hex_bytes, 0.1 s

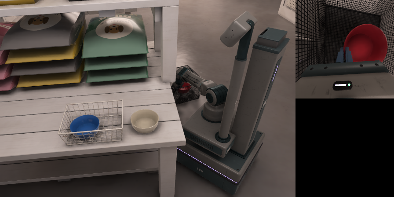R 243 1341 1871, -2 92 38, 85 -19 49, 5. Camera 1441, -2 61 79, 100 4 0

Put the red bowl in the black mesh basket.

7D47EF872800800800FF6
